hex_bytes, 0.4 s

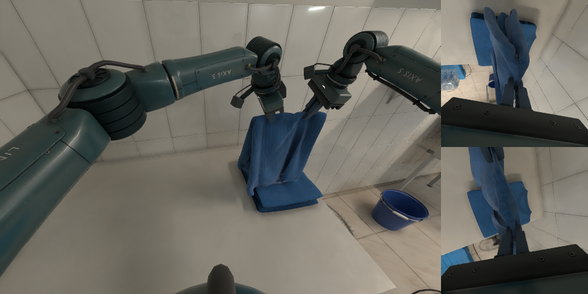R 288 220 490, -17 92 35, -18 -38 91, 7. L 159 219 463, 34 85 40, -16 -36 92, 6. Base. Head 0 36. Camera 1406, 0 59 81, 100 0 0

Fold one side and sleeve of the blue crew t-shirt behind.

8DE85A6D389B7F3841EE983286D69989F7F37DBF52800800800800800
